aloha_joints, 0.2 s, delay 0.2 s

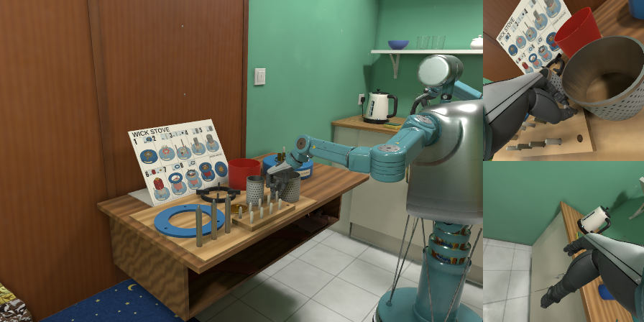R joints 113 97 -71 115 75 -90 42, 424 -521 249, 0 0 -100, 88 -48 0, 96, tips 15 -12 123, 21 106 124, 4 106 125. L joints 127 110 -116 110 61 -58 36, 413 583 61, 0 0 -100, -89 -45 0, 0, tips 15 -36 124, 16 -58 126, 6 -44 72. Torso joints 208. Base. Camera -422 1443 538, 74 -61 -29, -63 -78 2
[2.212, 1.912, -2.027, 1.926, 1.064, -1.016, 0.622, 0.00, 0.015, -0.036, 0.124, 0.016, -0.058, 0.126, 0.006, -0.044, 0.072, 1.979, 1.701, -1.243, 2.008, 1.310, -1.579, 0.736, 1.00, 0.015, -0.012, 0.123, 0.021, 0.106, 0.124, 0.004, 0.106, 0.125, 0.208, 0.000, 0.000, 0.000]

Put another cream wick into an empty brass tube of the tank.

[2.213, 1.912, -1.969, 1.935, 1.096, -1.069, 0.601, 0.00, 0.015, -0.039, 0.124, 0.017, -0.055, 0.125, 0.006, -0.044, 0.070, 1.979, 1.701, -1.243, 2.008, 1.310, -1.579, 0.736, 1.00, 0.015, -0.012, 0.123, 0.021, 0.106, 0.124, 0.004, 0.106, 0.125, 0.208, 0.000, 0.000, 0.000]
